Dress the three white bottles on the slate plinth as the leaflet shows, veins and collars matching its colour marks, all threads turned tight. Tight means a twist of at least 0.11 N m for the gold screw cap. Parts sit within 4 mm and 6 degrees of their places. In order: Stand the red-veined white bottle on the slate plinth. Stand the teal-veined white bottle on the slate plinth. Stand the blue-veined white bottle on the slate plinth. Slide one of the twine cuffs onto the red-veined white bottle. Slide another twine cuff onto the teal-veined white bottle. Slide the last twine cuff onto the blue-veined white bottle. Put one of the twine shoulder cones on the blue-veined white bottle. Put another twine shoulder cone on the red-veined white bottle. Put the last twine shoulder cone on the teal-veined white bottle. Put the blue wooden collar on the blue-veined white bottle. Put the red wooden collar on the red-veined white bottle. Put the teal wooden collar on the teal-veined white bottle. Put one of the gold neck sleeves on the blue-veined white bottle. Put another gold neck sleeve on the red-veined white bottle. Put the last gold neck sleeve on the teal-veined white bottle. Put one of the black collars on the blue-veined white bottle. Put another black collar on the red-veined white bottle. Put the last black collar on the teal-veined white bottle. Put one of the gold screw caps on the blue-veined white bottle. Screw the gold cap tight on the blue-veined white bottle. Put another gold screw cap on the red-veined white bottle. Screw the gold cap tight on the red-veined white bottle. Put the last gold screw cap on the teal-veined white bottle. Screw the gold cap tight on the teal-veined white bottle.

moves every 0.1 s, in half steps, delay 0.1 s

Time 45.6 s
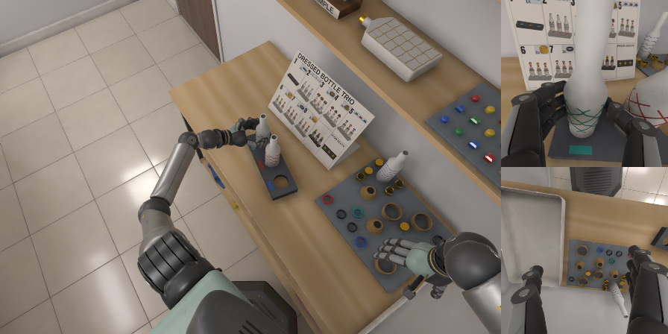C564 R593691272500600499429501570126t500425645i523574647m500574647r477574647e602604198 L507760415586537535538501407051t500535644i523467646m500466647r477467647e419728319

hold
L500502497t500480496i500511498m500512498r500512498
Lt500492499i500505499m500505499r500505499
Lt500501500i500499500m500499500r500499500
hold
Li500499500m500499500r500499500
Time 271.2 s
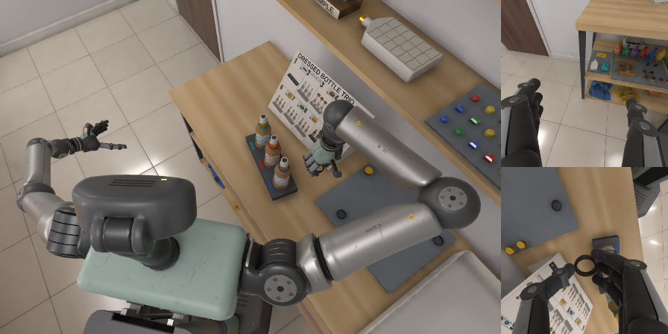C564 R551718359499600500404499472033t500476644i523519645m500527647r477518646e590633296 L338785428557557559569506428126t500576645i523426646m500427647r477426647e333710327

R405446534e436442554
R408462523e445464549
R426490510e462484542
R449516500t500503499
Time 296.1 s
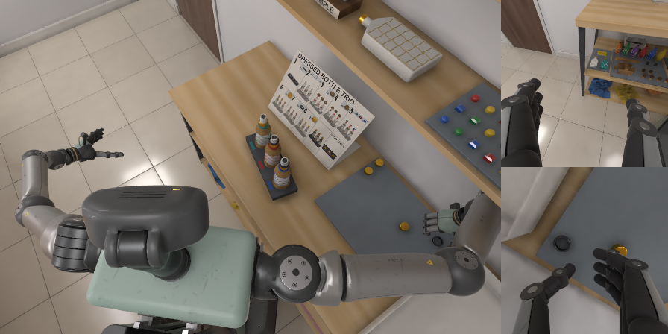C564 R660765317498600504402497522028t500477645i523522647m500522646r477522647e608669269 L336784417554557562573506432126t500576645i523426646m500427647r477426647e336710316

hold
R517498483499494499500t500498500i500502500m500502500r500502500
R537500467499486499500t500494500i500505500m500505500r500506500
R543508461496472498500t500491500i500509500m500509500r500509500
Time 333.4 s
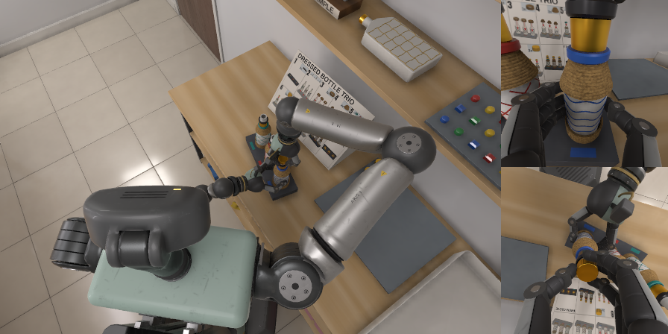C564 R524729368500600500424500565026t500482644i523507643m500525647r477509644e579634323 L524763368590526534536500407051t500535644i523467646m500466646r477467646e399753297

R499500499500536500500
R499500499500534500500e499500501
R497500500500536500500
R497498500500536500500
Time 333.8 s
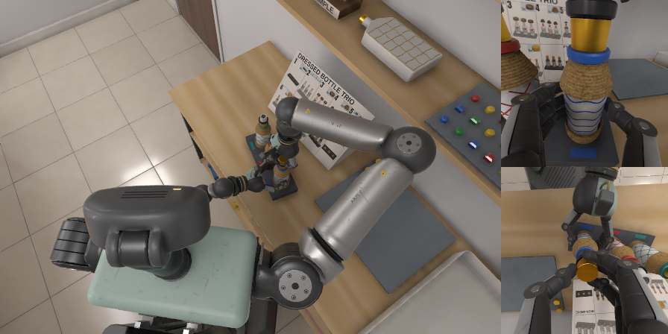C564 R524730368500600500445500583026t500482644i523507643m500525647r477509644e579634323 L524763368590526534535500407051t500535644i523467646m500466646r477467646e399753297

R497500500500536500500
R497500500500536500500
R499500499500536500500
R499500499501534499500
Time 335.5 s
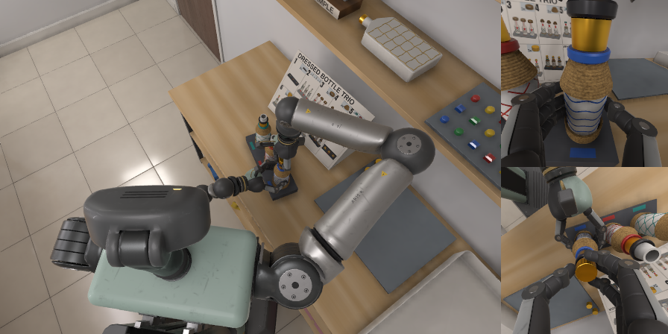C564 R524730368500600500486500599031t500478644i523509643m500527647r477511644e579637324 L524763368590526534535500406051t500535644i523467646m500466646r477467646e399753297

Rt500489501i500515503m500503500r500513502
Rt500495501i500511502m500500499
Rt500499501m500498500r500504501
Rt500502500m500497500r500503501
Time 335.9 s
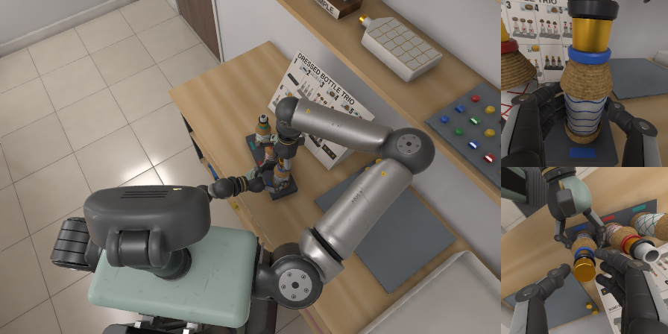C564 R524730368500600500486500599046t500469645i523524646m500532647r477525646e579637324 L524763368590526534535500406051t500535644i523467646m500466646r477467646e399753297

Ri500502500m500497500
hold
hold
R499498499500462500500i500501500e494488500
R499496499500422500500
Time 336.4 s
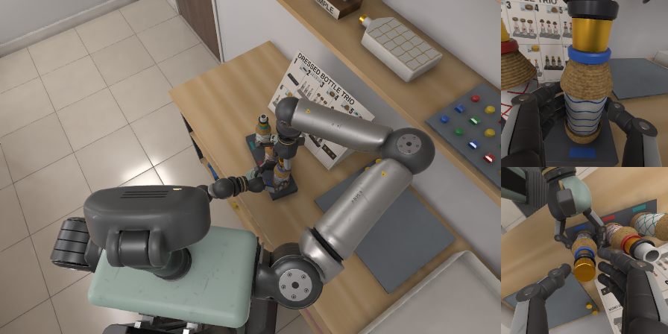C564 R524730368500600500483500599041t500470645i523528646m500529647r477528647e579637324 L524763368590526534535500406051t500535644i523467646m500466646r477467646e399753297

R497496497500408500500
R496498498500410500500
R497498500501408499500e493486501
R499496499501406499500
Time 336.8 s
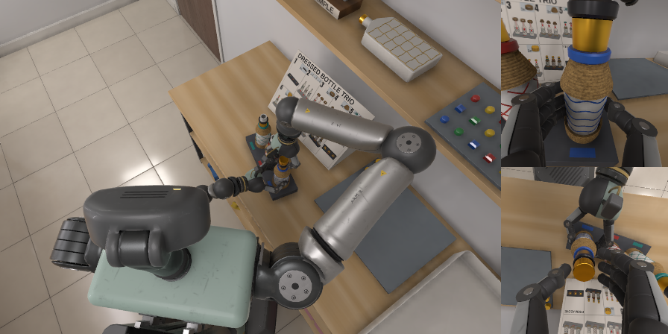C564 R524730368500600500424500565041t500470645i523528646m500528647r477528647e579634323 L524763368590526534535500406051t500535644i523467646m500466646r477467646e399753297

R497498497501406499500
R497498497500408500500e492488500
R499498499500410500500
R499498499501408499500
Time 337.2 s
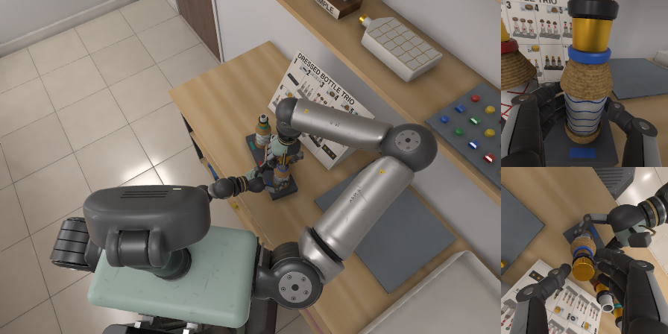C564 R524729368500600500400500502041t500470645i523528646m500528647r477528647e577631323 L524763368590526534535500406051t500535644i523467646m500466646r477467646e399753297

R499498499501408499500
R499498499500414500500e490486501
R497498497500446500500
hold
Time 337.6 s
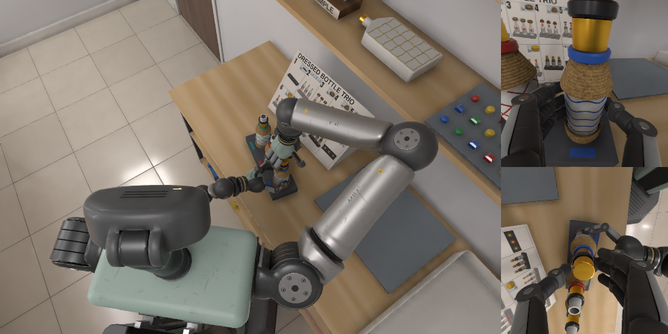C564 R524730368500600500419500441041t500470645i523528646m500528647r477528647e576629322 L524763368590526534535500406051t500535644i523467646m500466646r477467646e399753297

hold
hold
R501496499r500499500
R501494499t500505499i500498500m500497499r500497499
Rt500501500i500499500m500498500r500498500
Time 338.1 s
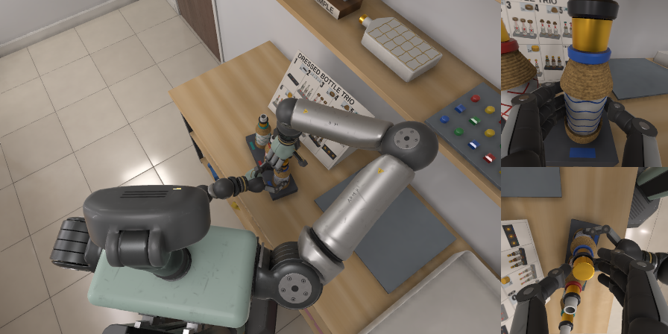C564 R525729368500600500421500438041t500470645i523528646m500528647r477528647e576628322 L524763368590526534535500406051t500535644i523467646m500466646r477467646e399753297

Rt500504500i500496500m500495500r500496500
Rt500506500i500493500m500493500r500493500
Rt500510500i500490500m500490500r500490500
Rt500503500i500499500m500499500r500499500
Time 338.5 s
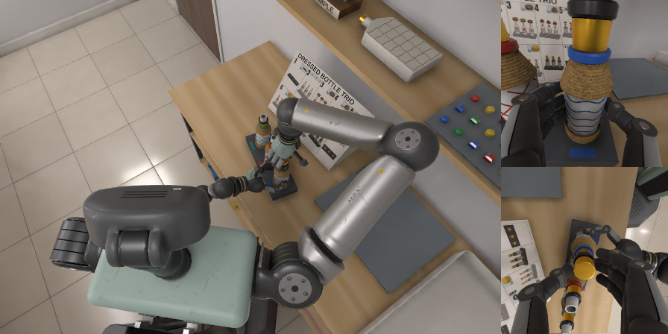C564 R525729368500600500421500439033t500474645i523525646m500524646r477524647e576628322 L524763368590526534535500406051t500535644i523467646m500466646r477467646e399753297

Rt500509497i500497499m500496499r500497499
Rt500516493i500495497m500491496r500495497
Rt500519492i500492497m500488496r500492497
Rt500518493i500492498m500485496r500491498
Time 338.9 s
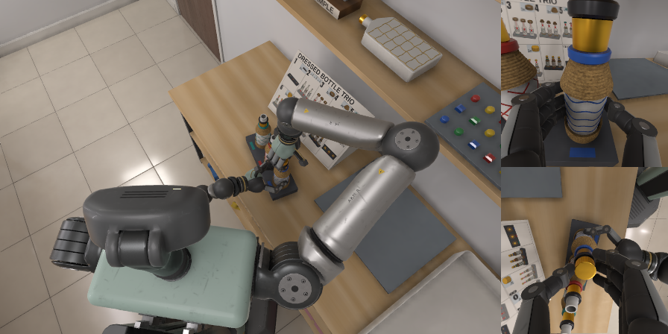C564 R525729368500600500421500439027t500479644i523520645m500524647r477518646e576628322 L524763368590526534535500406051t500535644i523467646m500466646r477467646e399753297

Rm500483495
Ri500496500m500481495
Rm500479494r500498499
R499498499501502499500r500498499
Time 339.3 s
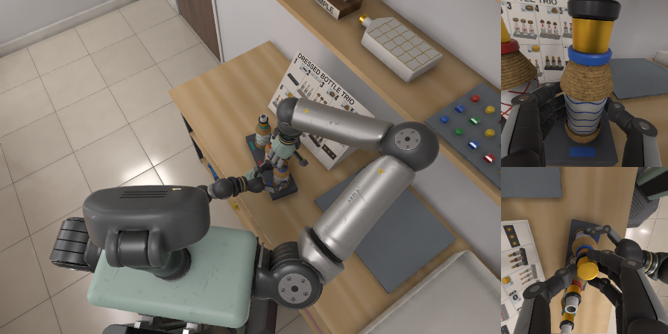C564 R525729368500600500421500439026t500482643i523512644m500526647r477510644e576628322 L524763368590526534535500406051t500535644i523467646m500466646r477467647e399753296

R499498499501514499500i500498499
R499498496500528500500
R499498496500536500500
R499498499500538500500
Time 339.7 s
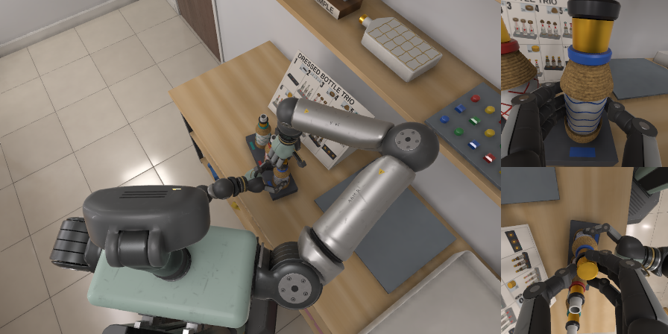C564 R525729368500600500415500448026t500482643i523510643m500525647r477509643e577629322 L524763368590526534535500406051t500535644i523467646m500466646r477467647e399753296

R499498499500536500500
R499498499499536499500
R497498497499536499500t500516494m500478493
R497498497501536499500e497500503
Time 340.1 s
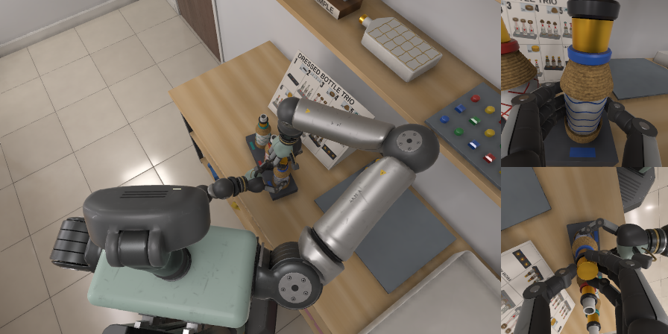C564 R525729368500600500404500473026t500482643i523510643m500525647r477509643e578630322 L524763368590526534535500406051t500535644i523467646m500466646r477467647e399753297

R497498497501536499500
R499498499500538500500
R499500499500538500500
R499500499500536500500
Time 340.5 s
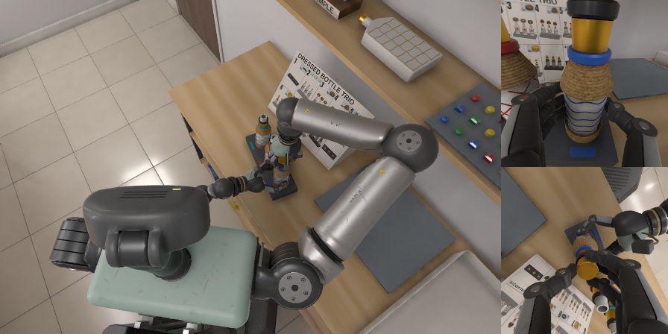C564 R525729368500600500400500501026t500482644i523510643m500525647r477509643e578631322 L524763368590526534535500406051t500535644i523467646m500466646r477467647e399753297

R497498497500536500500
R497498497500536500500e497500503
R499500499500536500500
R497498500500538500500
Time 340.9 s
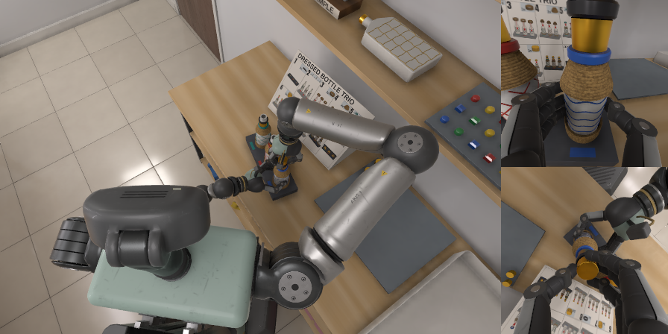C564 R525729368500600500404500528026t500482644i523510643m500525647r477509643e578632322 L524763368590526534535500406051t500535644i523467646m500466646r477467647e399753297

R497498500500536500500
R499500499499536499500
R497498497500536500500
R496498498501536499500
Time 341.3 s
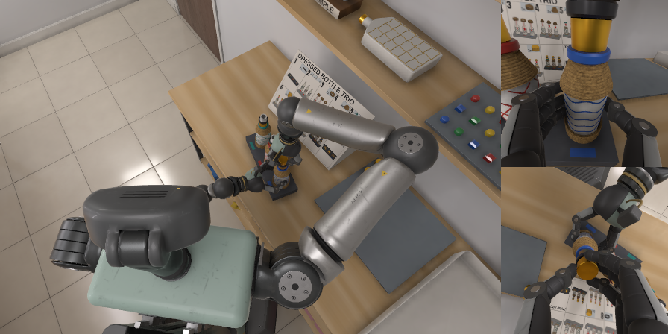C564 R525729368500600500416500554026t500482644i523510643m500525647r477509643e579633322 L524763368590526534535500406051t500535644i523467646m500466646r477467647e399753297

R499500499500536500500
R499500499500538500500e496500504 Lt500479496i500512497r500512497
R499498499499536499500
R496498498499536499500
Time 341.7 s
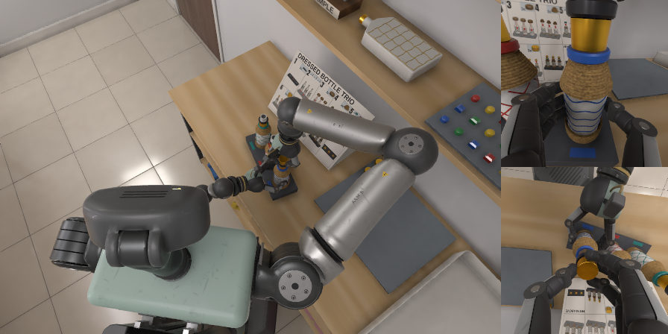C564 R525729368500600500434500575026t500482644i523510643m500525647r477509643e579634322 L524763368590526534535500406051t500535644i523467646m500466646r477467646e399753297

R496498498500536500500
R499498499500536500500
R499500499500538500500
R499498499500536500500t500516494m500477492r500499500
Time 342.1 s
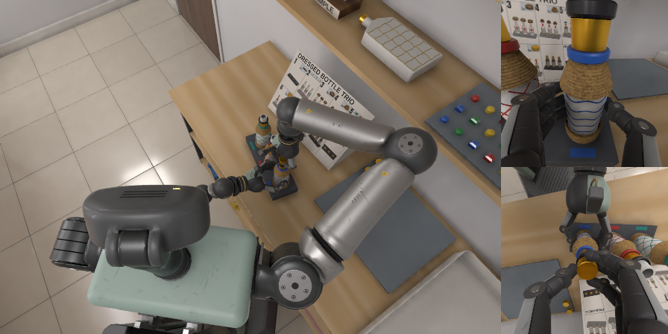C564 R525729368500600500457500590026t500482644i523510643m500525647r477509643e579635323 L524763368590526534535500406051t500535645i523467646m500466646r477467646e399753297

R497498497500536500500
R496500498500534500500e496500504
R497498500500522500500
hold
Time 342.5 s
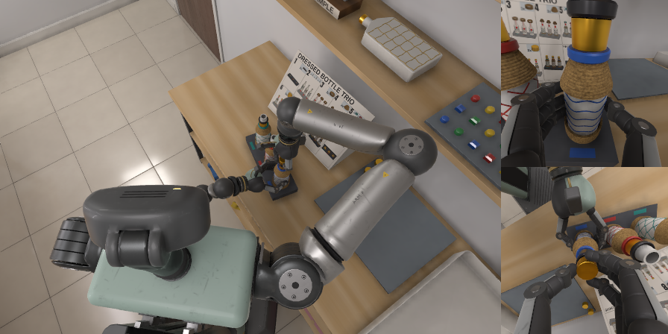C564 R525729368500600500483500599026t500482644i523510643m500525647r477509643e580636323 L524763368590526534535500406052t500535645i523467646m500466646r477467646e399753297

hold
Rt500512495m500482495
Rt500504499m500494499
Rt500499500m500501500r500501500
Ri500501500
Ri500502500m500501500r500502500
Rt500500499m500501500r500502500
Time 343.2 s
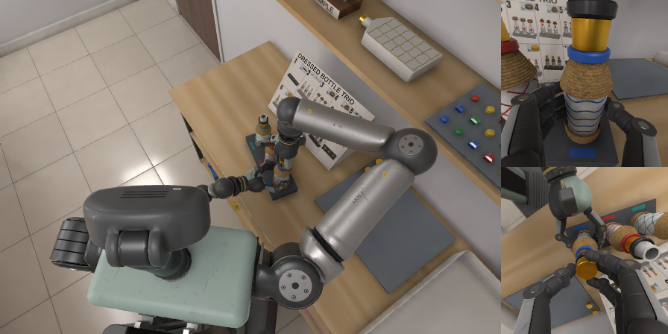C564 R525729368500600500486500599030t500479645i523510643m500526647r477509643e580636323 L524763368590526534535500406052t500535645i523467646m500466646r477467646e399753297

Rt500498500i500504501m500503500r500504501
Rt500493500i500511502m500506500r500511502
Rt500491500i500513503r500514503
Rt500491500i500512502m500503499r500513502
Rt500495500i500508502m500500499r500509502
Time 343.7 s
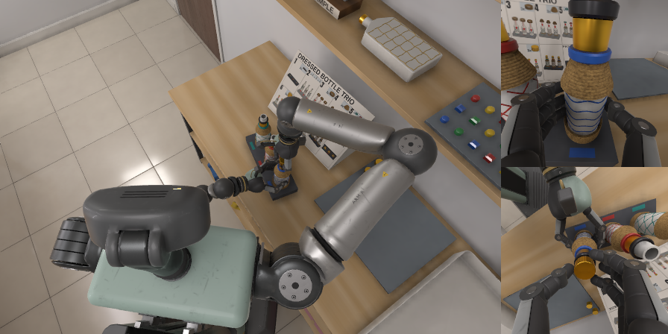C564 R525729368500600500486500599039t500474645i523519645m500531647r477518645e580636323 L524763368590526534535500406052t500536645i523467646m500466646r477467646e399753297

Rt500499500i500505501m500498500r500505501
Rm500498500r500503501
Rm500497500r500502500
Ri500501500
hold
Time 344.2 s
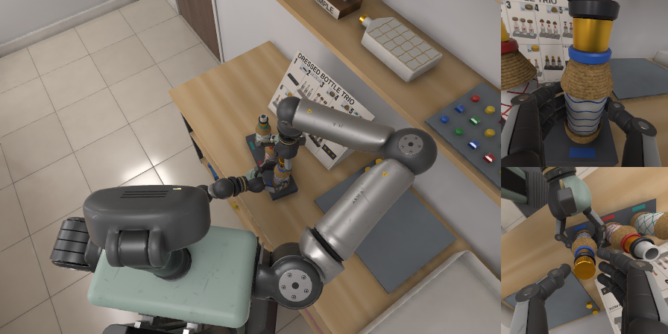C564 R525729368500600500486500599041t500470645i523527646m500529646r477528647e580636323 L524763368590526534535500406052t500536645i523467646m500466646r477467646e399753297

hold
R497498497500460500500i500501500r500501500
R497498497501422499500
R497498497501410499500e489488502
R497498500499410499500
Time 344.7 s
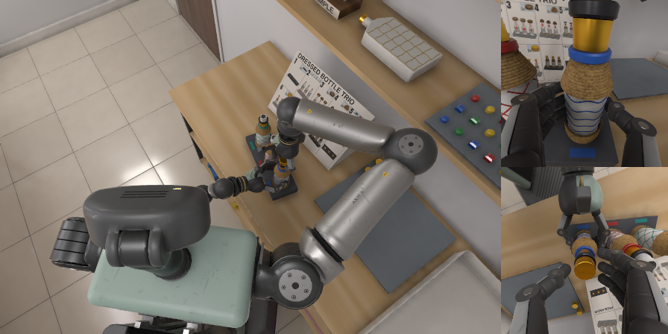C564 R525729368500600500458500591041t500470645i523528646m500528646r477528647e580635323 L524763368590526534535500406052t500536645i523467646m500466646r477467646e399753297

R497496500500408500500
R496498498501408499500e494488500
R497498497501408499500
R497498500500406500500
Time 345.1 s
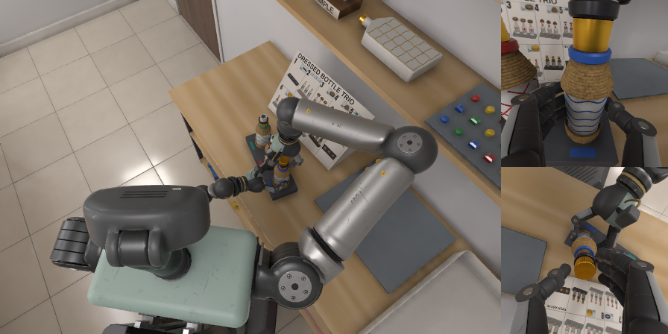C564 R525729368500600500410500544041t500470645i523528646m500528646r477528647e578632322 L524763368590526534535500406052t500536645i523468646m500466646r477467646e399753297

R499498499500408500500e490488501
R499498499501410499500
R497498497501408499500
R497498497500414500500
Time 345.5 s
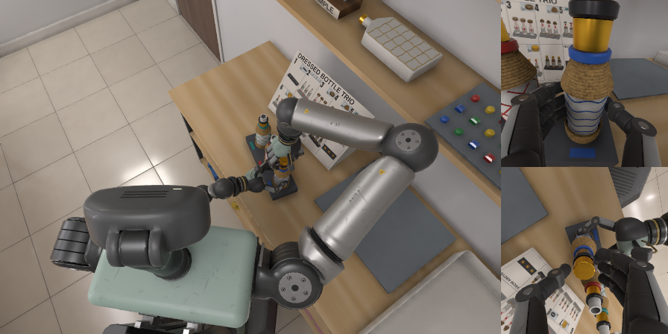C564 R525729368500600500403500475041t500470645i523528646m500528646r477529647e577630322 L524763368590526534535500406052t500536645i523468646m500466646r477467646e399753297

R499498499500446500500e493490501
hold
hold
hold
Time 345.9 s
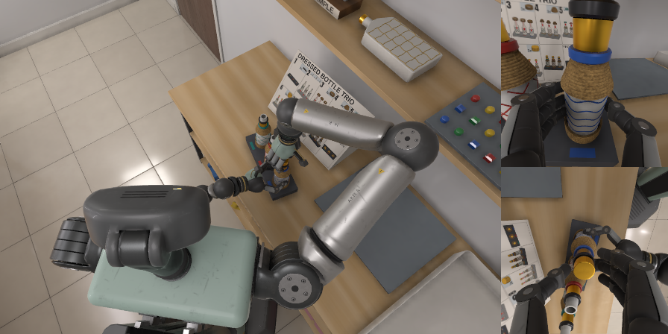C564 R525729368500600500421500438041t500470645i523528646m500528646r477529647e576628322 L524763368590526534535500406052t500536645i523468646m500466646r477467646e399753297

Rt500502500i500498500m500498500r500498500
R500496497t500504500
Rt500501500i500499500m500499500r500499500
Rt500503500i500497500m500497500r500496500
Rt500506500i500494500m500493500r500493500
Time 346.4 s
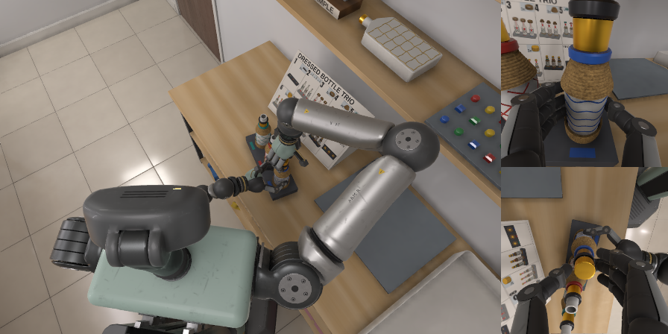C564 R525729368500600500421500439037t500472645i523527646m500527646r477527647e576628321 L524763368590526534535500406052t500536645i523468646m500466646r477467646e399753297

Rt500509500i500490500m500490500r500490500
Rt500504500i500499500m500499500r500499500
Rt500508498i500498499m500497499r500497499
Rt500515494i500496498m500492497r500495498
